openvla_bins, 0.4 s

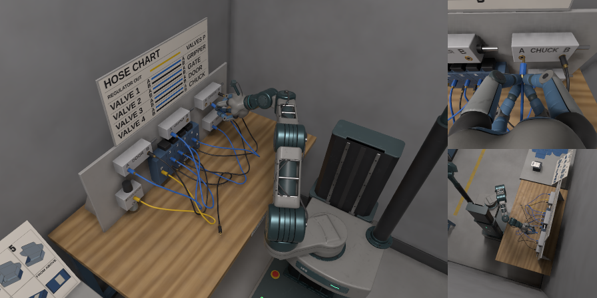R -14 -173 1462, -70 7 71, 71 19 68, 9, tips 0 -14 157, 14 0 157, 0 14 158, -14 0 158. Base. Camera 1146, 1 -73 -69

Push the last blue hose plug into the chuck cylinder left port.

124 127 130 120 134 112 9 128 128 128 128 128 128 128 128 128 128 128 128 128 128 128
